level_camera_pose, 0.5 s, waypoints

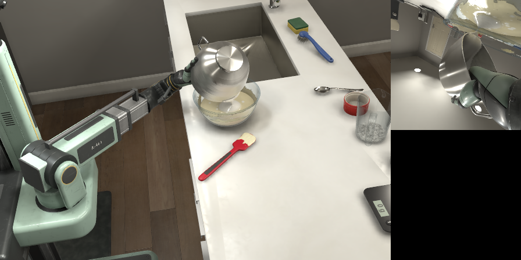R -77 890 1442, 23 -95 -23, 97 24 -2, 1, tips 15 44 123, 19 58 125, 4 61 123, -13 61 119. Camera 1150, -6 64 77, 100 9 0
R481722611523405477597524498001t500500500i500500500m500500500r500500500

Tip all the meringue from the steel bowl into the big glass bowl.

R481722611521404479598521499000t500527486i500485494m500488495r500499500
